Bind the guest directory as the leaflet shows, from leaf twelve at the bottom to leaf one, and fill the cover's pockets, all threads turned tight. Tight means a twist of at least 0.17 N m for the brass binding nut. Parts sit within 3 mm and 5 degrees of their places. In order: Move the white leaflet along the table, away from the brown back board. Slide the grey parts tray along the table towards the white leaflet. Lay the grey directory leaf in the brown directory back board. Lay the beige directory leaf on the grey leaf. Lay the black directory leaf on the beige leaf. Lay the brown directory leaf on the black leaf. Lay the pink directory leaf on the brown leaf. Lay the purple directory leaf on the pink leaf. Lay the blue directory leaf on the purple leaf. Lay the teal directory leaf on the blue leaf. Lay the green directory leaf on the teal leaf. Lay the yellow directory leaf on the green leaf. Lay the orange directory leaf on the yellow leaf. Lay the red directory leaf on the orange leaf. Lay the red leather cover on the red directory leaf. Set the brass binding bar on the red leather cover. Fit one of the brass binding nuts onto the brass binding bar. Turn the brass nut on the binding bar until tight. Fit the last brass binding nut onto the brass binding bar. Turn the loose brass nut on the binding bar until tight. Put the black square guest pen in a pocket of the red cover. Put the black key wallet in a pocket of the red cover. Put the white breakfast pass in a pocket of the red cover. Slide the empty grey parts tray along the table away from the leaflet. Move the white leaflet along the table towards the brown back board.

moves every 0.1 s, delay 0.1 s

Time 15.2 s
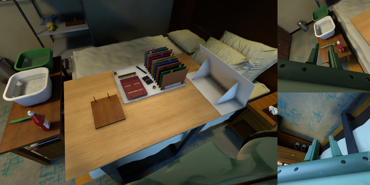C549 R601729276533591527413518546030e577611237 L332586303464552578583556501026e380581197 E475550

hold
hold
R501501501
hold
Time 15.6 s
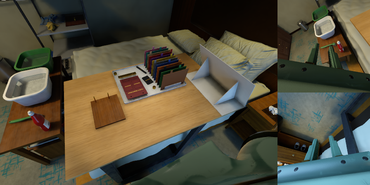C549 R601729276533591527413518546030e578611237 L333586303464552578583556501026e380581197 E475550

hold
hold
B500499499
B501494495
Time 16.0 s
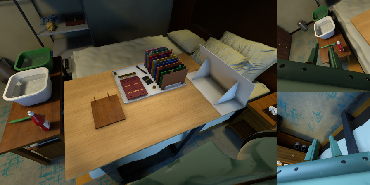C549 R601729277533591527413518546030e577611237 L333586303464552578583556501026e380581197 E475550

B503485487
B505476478
B507467470
B508458463
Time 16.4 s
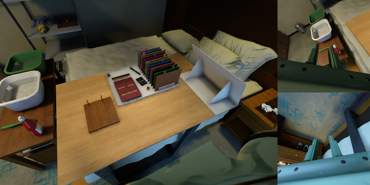C549 R602729277533591527413518546030e576611237 L333586303464552578583556501026e379581195 E475550

B509451457
B510445452
B510441447
B511437444
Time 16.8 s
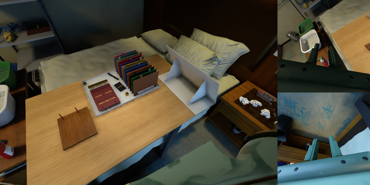C549 R602729277533591527413518546030e575611237 L333586303464552578583556501026e378581193 E475550

B511436443
B511436444
B511437445
B510440447
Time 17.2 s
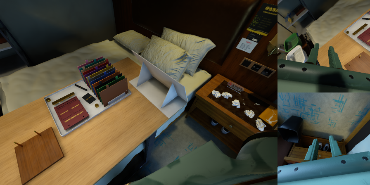C549 R601729276533591527413518546030e574611236 L333586303464552578583556501026e378581193 E475550

B510445451
B509451457
B508458463
B506466470
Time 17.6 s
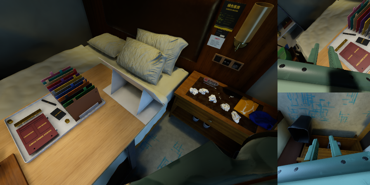C550 R601729276532591527413517546030e575611236 L332586303464552578583556501026e378581194 E475550

B505475478
B503485486
hold
hold
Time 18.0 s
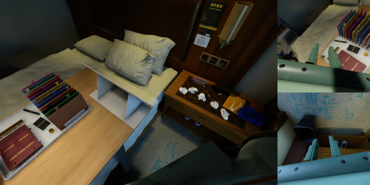C550 R601729276532591527413517546030e577611237 L332585303464552578583556501026e379581196 E475550

hold
hold
hold
hold
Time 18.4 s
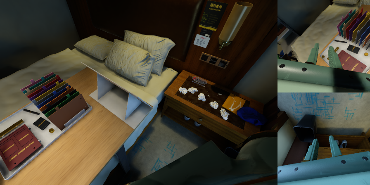C549 R601729277533591527413518546030e577611237 L332586303464552578583556501026e380581197 E475550

hold
R500500500
R500504500e505503502 L500504500e500505500
R500510499e510508504 L500511500e500511500
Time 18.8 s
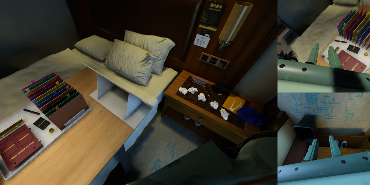C549 R601729277533591527413517546030e578611238 L332586303464552578583556501026e380581197 E475550

R501517499e511514506 L500519500e500518500
R501523499e507520510 L500523501e500522500
R500527499e502523512 L500526501e500524501
R501525499e501522510 L500525500500500500500e500524500
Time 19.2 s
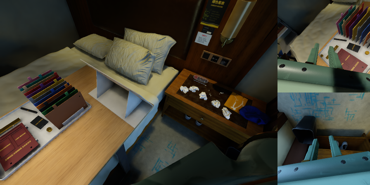C549 R602730274533591527413518546030e581611240 L333587301464552578583556501026e381582196 E475550

R500522500e502520506 L500522500e499522500
R500520499499500500500e503519504 L500520500e499521500
R501520499e502519504 L500520500e498520500
R500520500e502519505 L500520500e498520499
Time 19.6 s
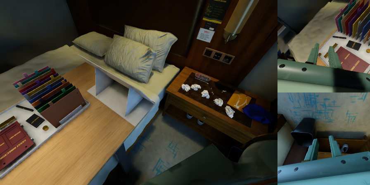C549 R603730272533591526413518546030e583609240 L334588299464552578583556500026e381581194 E475550

R500520500e502519504 L500519500e498520500
R500520500e502519504 L501519500e498520500
R500521500e501520505 L501520500e498520499
R500521501e501520505 L500520500e498520499
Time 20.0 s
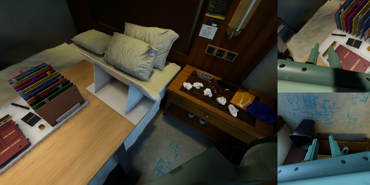C549 R604730270533591526413518546030e585608239 L335588297464552578583556500026e382581191 E475550

R500518501e504518503 L500518499e498520499
R500513501501500500500e510514500 L500513499e496517499
R499507501e508507501
Re503502502
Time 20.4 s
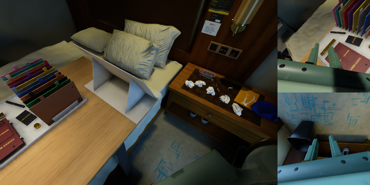C549 R606728267533591527413518546030e588607238 L337586294464552578583556500026e382580187 E475550

R500500500
L501501499
hold
hold
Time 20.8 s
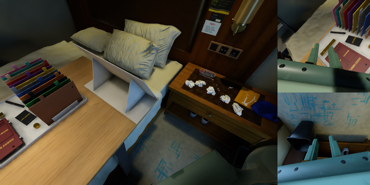C549 R606729268533591527413517546030e589608238 L337585294464552578583556501026e382581187 E475550

E510499
L500500500 E533498
E566496
E599495
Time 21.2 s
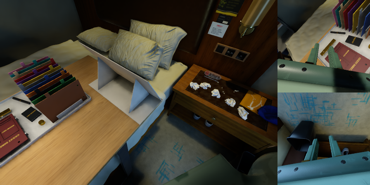C549 R608729260534591524417518552030e589608232 L342585305470552580583556495026e379581196 E479549

L500500500 E626493
E642492
E645492
E636493
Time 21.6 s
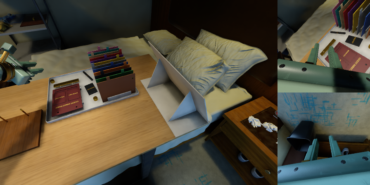C547 R606729193542591501461518591030e574608181 L412586382521552583565556449026e381581271 E514547

E615494
E583496
E548497
hold
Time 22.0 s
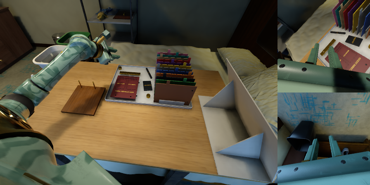C546 R583730155539591484499518598030e549609156 L477586404551552569540556428026e406582313 E536546

hold
hold
hold
hold
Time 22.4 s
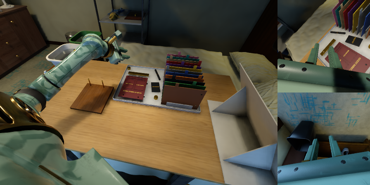C546 R580730151538591482504518598030e546609154 L486587405554552566537556426026e410582317 E539546

hold
L509509490496504500497
L519520479491509500500
L527530469487513500500
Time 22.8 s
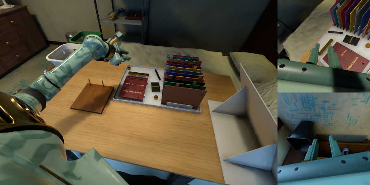C546 R580730151538591482504518598030e546609154 L488589402557555562534553422023e410582317 E539546

L532536463484516501500
L535538460482517501500
L535537459482517500500
L533537460483517500500e521513504
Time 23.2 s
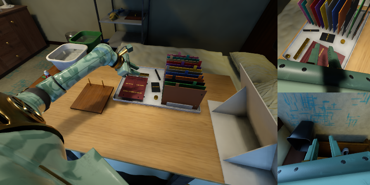C546 R580730151538591482504518598030e546609154 L502604387567566534514533407023e413583319 E539546

L531537463484516500500e524516503
L527536467486514501500e524515503
L523533471487512501500e523513501
L519528475489510500500
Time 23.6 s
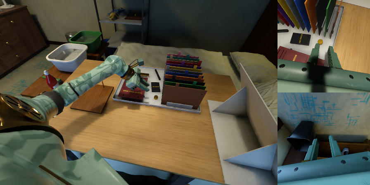C546 R580730151538591482504518598030e546609153 L516622370570571500490509401023e424590320 E539546

L516524480492509500500
L511518486494506500500
L506511492496503500500
L502505496
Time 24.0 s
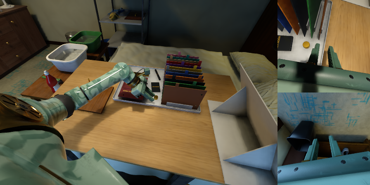C546 R580730151538591482504518598030e546609153 L521630364570570486481500402023e430593320 E539546

hold
hold
L503506499
L506512498
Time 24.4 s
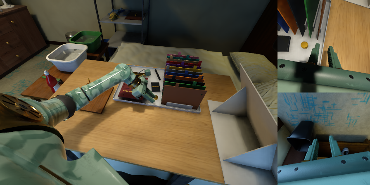C546 R580730151538591482504518598030e546609153 L521631364570570486481500402023e431593320 E539546

L508514497500501501500
L507514498
L507515498
L507514497
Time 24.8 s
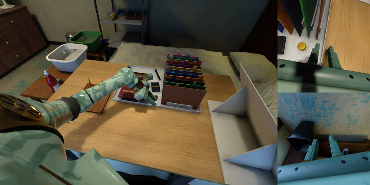C546 R580730151538591482504518598030e546609153 L525638362569571485480499402023e435596319 E539546

L506511498501500500500
L504508499501500500477
L502504499
hold
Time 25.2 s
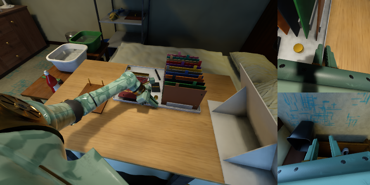C546 R580730151538591482504518598030e546609154 L527641362569571486480500402002e437597318 E539546

hold
hold
L500501498
L500501497
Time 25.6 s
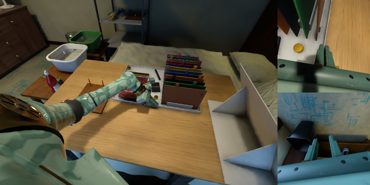C546 R580730151538591482504518598030e546609154 L527641362569571486480500402002e437597318 E539546

L499501495
L499501494
hold
L500501497
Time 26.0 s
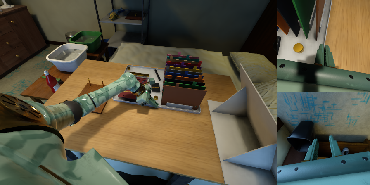C546 R580730151538591482504518598030e546609154 L526641361569571487481501402002e436598317 E539546

hold
hold
L499501490
L498500483
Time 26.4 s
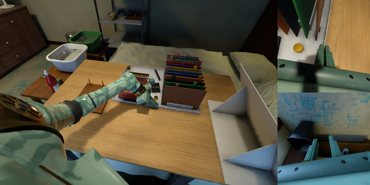C546 R580730151538591482504518598030e546609153 L526641361569571487481501402002e436598317 E539546

L497500476
L497500472
L497500470e486506487
L497500470499501500500
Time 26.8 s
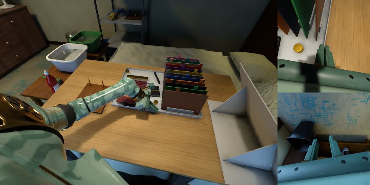C546 R580730151538591482504518598030e546609153 L525641351569571487481501402002e431599314 E539546

L498500471
L498500470
L497500470
L497499470
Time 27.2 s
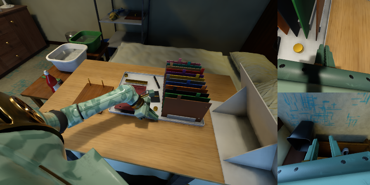C546 R580730151538591482504518598030e546609153 L524641339569571488482501402002e425600308 E539546

L498499474
L498499478
L499499484
L499499489
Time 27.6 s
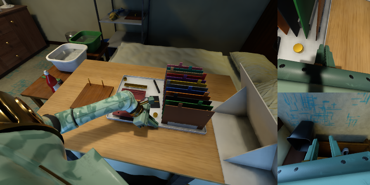C546 R580730151538591482504518598030e546609153 L523641329569571487482500402002e420601304 E539546

L500499494
hold
hold
L499499492
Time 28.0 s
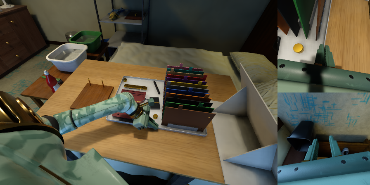C546 R580730151538591482504518598030e546609153 L523641328569571487481500402002e420601303 E539546

L498499485
L497499479
L496499476e493503486
L496499474
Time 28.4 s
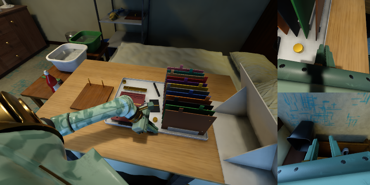C546 R580730151538591482504518598030e546609153 L522641322569571487482500402002e418601301 E539546

L496499473
L496499473
L496499474
L496499474
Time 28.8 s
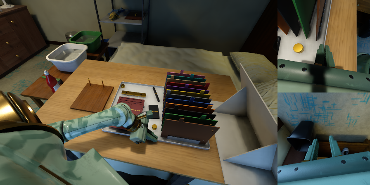C546 R580730151538591482504518598030e546609153 L520641310569572487481500402002e414603293 E539546

L496499474
L497498473
L497498474
L497498476
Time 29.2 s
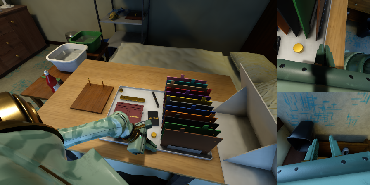C546 R580730151538591482504518598030e546609153 L518642301569572487481500402002e411603288 E539546

L497498480e497503480
L498498486e500505479
L499498491e501504485
hold
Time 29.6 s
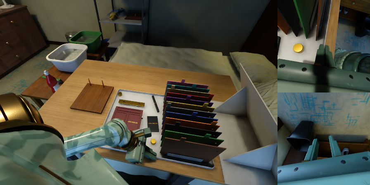C546 R580730151538591482504518598030e546609153 L517642294568572487481500402002e411605278 E539546

hold
hold
L501500499
L501501500500501499519
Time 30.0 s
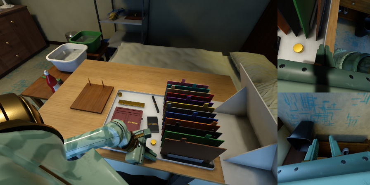C546 R580730151538591482504518598030e546609153 L517642294569572487481500402002e411605278 E539546

L501501501
L501501501
hold
L499499500
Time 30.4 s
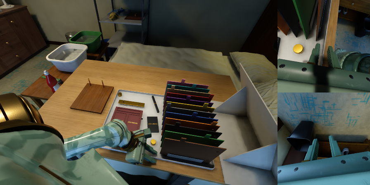C546 R580730151538591482504518598030e546609153 L518642294569571486480500402021e411605278 E539546

L497493501
L494485502e497499496
L492479503500499500500e497499492
L491475506500499498500e493495500
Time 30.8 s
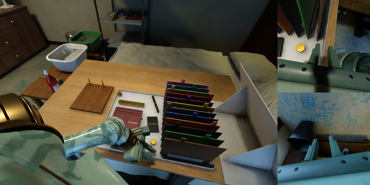C546 R580730151538591482504518598030e546609153 L515636295569571487481500402021e410605277 E539546

L496477522498500490500e488489511
L502481538496501480500e487487518
L506484548495500475500e491488520
L506485550495499473493e502498514
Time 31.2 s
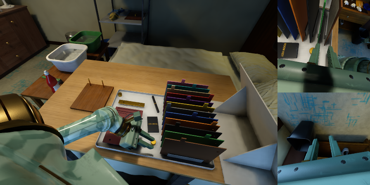C546 R580730151538591482504518598030e546609153 L515628308584552483480500402021e405600284 E539546

L506485550495499472500e515510505
L505486548495499473500e526518502
L504486542495499476500
L503488535496499479500
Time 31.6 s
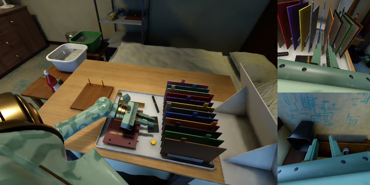C546 R580730151538591482504518598030e546609153 L517623326596520481481500402014e411604286 E539546

L502491525498499485500
L502494515499499491500
L501497506499500496500
L500499502
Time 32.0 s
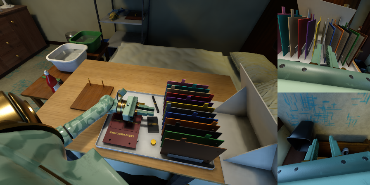C546 R580730151538591482504518598030e546609153 L518619336598500482482501402014e420608288 E539546

hold
hold
hold
hold
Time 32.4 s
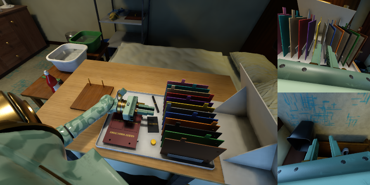C546 R580730151538591482504518598030e546609153 L518619336598500482482500402014e421608288 E539546

hold
L500501499
hold
hold
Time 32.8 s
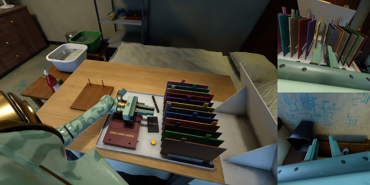C546 R580730151538591482504518598030e546609153 L518619335598500482482500402014e421608288 E539546

hold
L518505497
L535509495500499500500
L538508494
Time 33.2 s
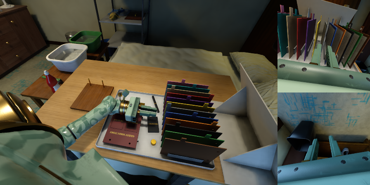C546 R580730151538591482504518598030e546609153 L525622334598500482482500402014e426610289 E539546

L531504494
L522501496
L516499497500500501485
L509499498
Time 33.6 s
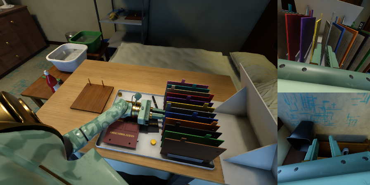C546 R580730151538591482504518598030e546609153 L535623333598500482482500402014e432612289 E539546

hold
hold
L499498500
L497490501e497500498
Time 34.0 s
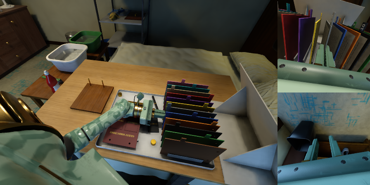C546 R580730151538591482504518598030e546609153 L537622332598501482482500402002e433612290 E539546

L495481501e493498500
L494476501e489495503
L494476501500500499500
L496485500
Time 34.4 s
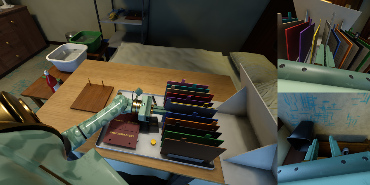C546 R580730151538591482504518598030e546609153 L534614333598501482482500402002e429611291 E539546

L499494500
hold
hold
L484500503
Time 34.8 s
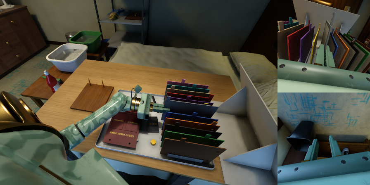C546 R580730151538591482504518598030e546609153 L534612333598500482482500402002e428611291 E539546

L467499506
L451499508
L442499510
L438499511e466484492
